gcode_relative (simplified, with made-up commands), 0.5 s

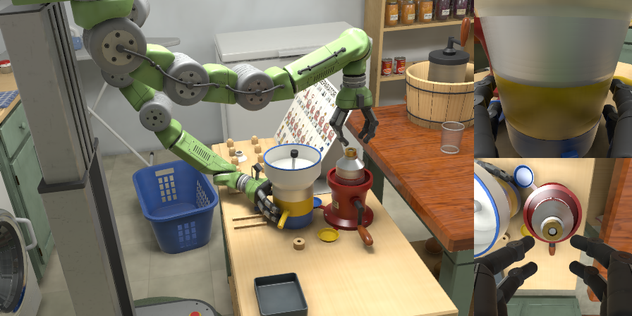R 658 -43 271, 0 -8 -100, 100 3 0, 41, tips 18 -29 147, 18 28 146, -18 28 146, -18 -28 146. L 483 5 54, 70 -70 -10, -71 -71 0, 126, tips 18 74 147, 18 -74 147, -18 -74 147, -18 73 147. Base. Camera 222 -1206 856, 8 88 -46, 99 -13 -7

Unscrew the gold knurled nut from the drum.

T1 G91 G1 X0.2 Y-1.1 Z-11.4 A0.0 B0.0 C-0.5 S41.6
T2 G91 G1 X-0.5 Y-0.2 Z-0.4 A0.0 B0.0 C0.0 S126.0
